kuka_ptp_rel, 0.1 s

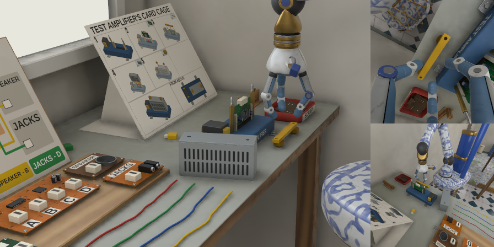R joints 73 23 87 126 -28 57 11, 390 13 73, -1 0 -100, 94 34 -1, 48, tips 0 -29 147, 29 17 147, -29 17 146. Torso joints 407. Camera -461 1105 503, 70 -64 -32, -68 -73 -2

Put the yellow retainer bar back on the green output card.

PTP_REL {A1 -0.17, A2 0.11, A3 -0.18, A4 0.21, A5 -0.20, A6 -0.37, A7 -0.02}
GRIP(48.6)
